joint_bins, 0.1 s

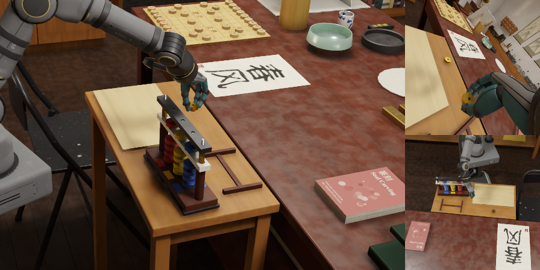R joints 14 25 -15 95 45 36 -65, 544 -165 113, 0 -1 -100, 99 11 0, 21, tips 13 23 104, 20 57 106, 6 57 105. Torso joints 461. Base. Camera -472 -1236 944, 60 60 -53, 74 -67 6

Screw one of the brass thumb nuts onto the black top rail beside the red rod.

133 126 130 125 127 141 116 19 128 128 128 128 128 128 128 128 128 128 128 128 128
